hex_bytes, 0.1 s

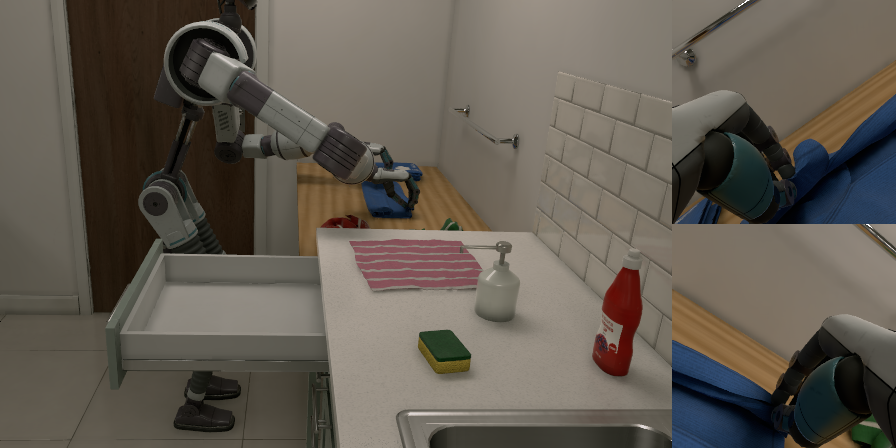R 282 655 2117, 46 89 1, 89 -46 4, 0, tips 22 51 151, 30 68 154, 6 68 153. L 216 633 2409, 47 88 -6, -88 47 10, 0, tips 22 -51 151, 29 -70 154, 6 -67 153. Base. Camera 1503, 2 33 94, 100 -5 0

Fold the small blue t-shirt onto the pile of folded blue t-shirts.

7FB80482A7D37FD7FEFF680080080080080080080080080080182383481D808804FFF800800800800800800800800800800800800
